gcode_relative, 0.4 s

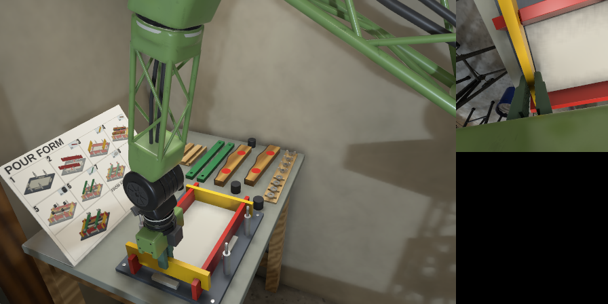R 781 255 60, 1 0 -100, 44 -90 0, 11. Base. Camera 308 463 663, 66 -55 -51, -65 -76 0

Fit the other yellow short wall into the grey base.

G91 G1 X0.5 Y-0.1 Z-9.8 A0.0 B0.0 C0.0 S0.2
